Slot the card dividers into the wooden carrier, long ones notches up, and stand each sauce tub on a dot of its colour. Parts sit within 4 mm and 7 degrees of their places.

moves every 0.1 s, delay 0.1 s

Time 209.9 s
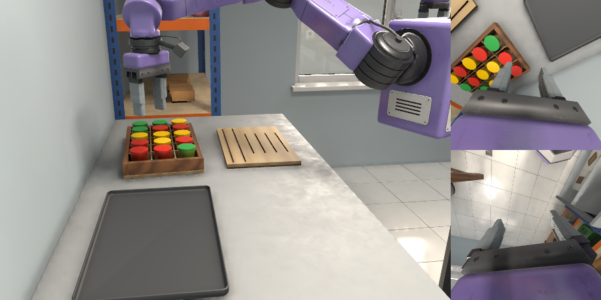C520 R679532631500600500415500447094e661464550 L457560486500600500442500418056e534491516

hold
hold
hold
hold
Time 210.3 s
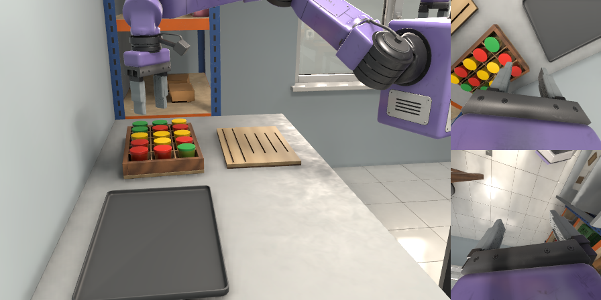C520 R678532631500600500415500447094e661464550 L458559485500600500442500419056e534491516

hold
hold
hold
hold
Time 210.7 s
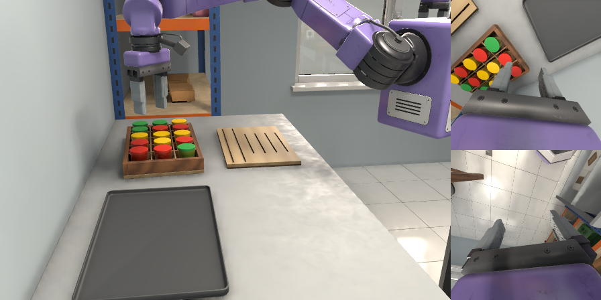C520 R678532631500600500415500447094e661464550 L458559485500600500442500419056e534491516

done
